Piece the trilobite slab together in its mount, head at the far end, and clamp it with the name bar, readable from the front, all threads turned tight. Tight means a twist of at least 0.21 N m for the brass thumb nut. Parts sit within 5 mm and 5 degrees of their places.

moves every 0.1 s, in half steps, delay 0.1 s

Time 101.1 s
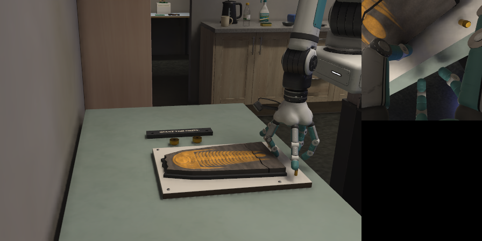C521 R575614495500600500599500516063t500462646i612464630m523532646r476532647l387463629e598456522

Rt500495501
R502498502
R509498504t500494502
R514496503
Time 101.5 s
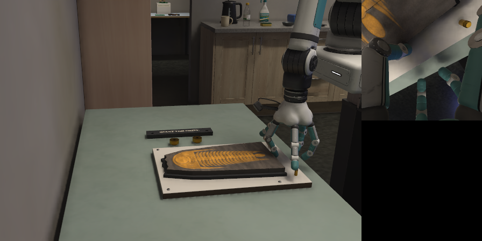C521 R575614495500600500599500516064t500460646i612464630m523532646r476532647l387463629e598456522

R509490504
R503482503t500502499
R502478502t500504499
R499476504500504500500t500506499i501500499m499498500r502498500
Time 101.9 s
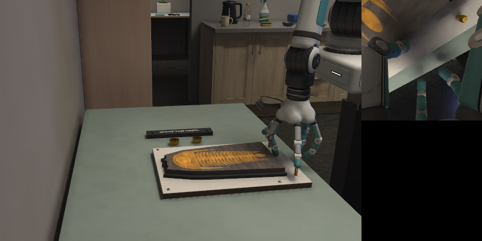C521 R577612495500600500599500516066t500457647i612464630m523532646r476532647l387463629e601454524

R494476507500514500500t500506500m497496500r503496500
R483478512500528500500t500506500r503496500
R472484522500550500500t500506500m497496500r503496500
R460490530500570500500t500503499m499499500r502498499
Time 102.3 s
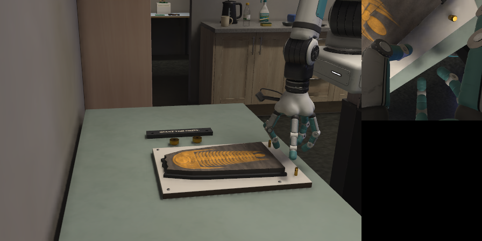C521 R574607497500600500600500501056t500464647i611464631m521529646r479529647l387463629e602452529

R451492534500586500500t500507497i501500499m496495498r504494498l502500501
R444492536500596500500t500501500i502499498m499499500r501499500l500500499
R444492538500598500500t500504499i502499498m498497499r502498499l501500500
R445494541502598500500t500507498i499500501m497495498r504495498l504501504
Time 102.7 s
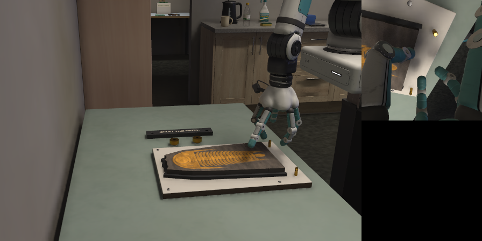C521 R563606504500600499580499440047t500469646i610464632m519526646r481525646l389464630e597452534

R445494541502598500500t500498501i503499497m500501501r499501501l499500500
R446494539502598502500i502499498l498500499
R444496538500598502500m502503502
R444496538500598500500
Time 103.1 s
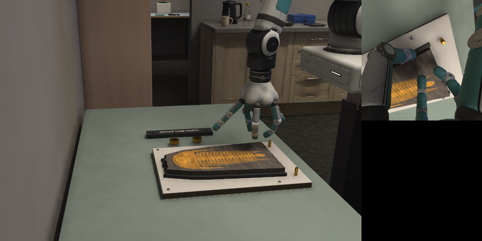C521 R551605513500600500519500402047t500468646i611464631m518526646r481525646l388464630e592453538

R446498539500598500500
R446498539502598500500
R446498539502598500500
R445498541500598500500
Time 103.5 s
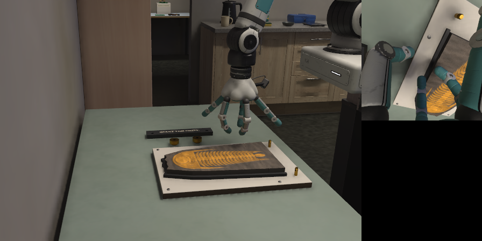C521 R539605521500600500448500415049t500467647i612463630m519526647r481526647l387464629e586455542

R444500540500598502500
R446500539502598500500
R446502539502598500500
R446502539500600502500
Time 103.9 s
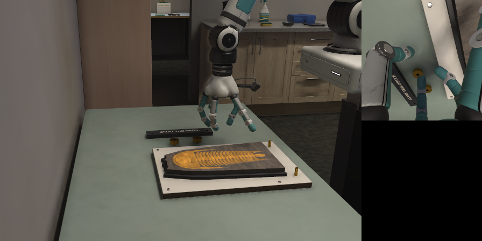C521 R527605529501600500404501471049t500467647i612463630m519526647r481526647l387464629e580458546

R446504539500600502500
R446504539500598500500
R444504538500598500500
R446504539502598500500
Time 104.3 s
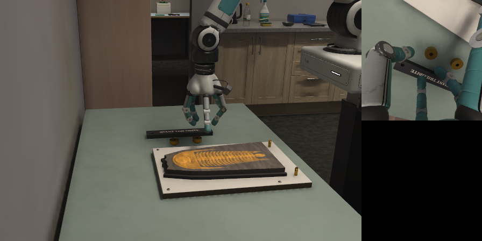C521 R515606537501600500410501543049t500467647i612463630m519526647r481526647l387464629e574463550

R446506539502598500500
R448506537500592502500
R458506531500578502500
R470506524500558502500
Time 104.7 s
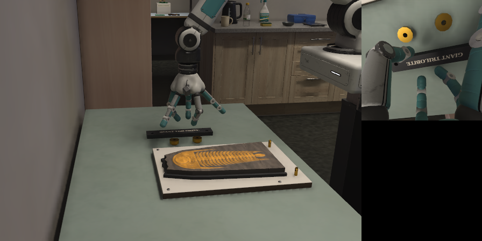C521 R503608545501600500459500591049t500467647i612463630m519526647r481526647l387464629e568468553

R480506516500538502500
R490506510500522500500
hold
hold
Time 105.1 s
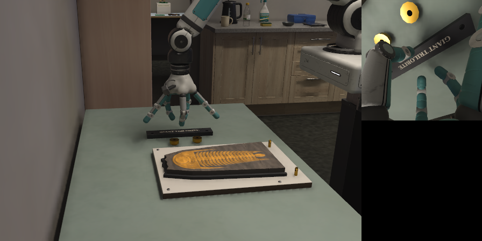C521 R499610548501600500484500599049t500467647i612463630m519526647r481526647l387464629e566470554

hold
hold
R502516500
R502534500
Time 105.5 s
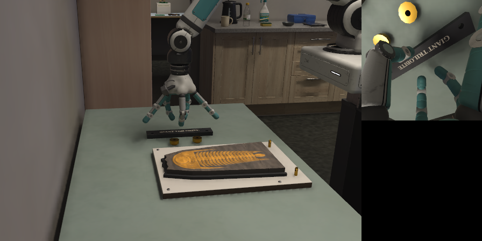C521 R499611548500600500483500599049t500467647i612463630m519526647r481526647l387464629e565471554

R502540500
R500534500502500502500t500502500m499498500r501498500
R502526500t500505500m497496500r503496500
R502516500t500505500
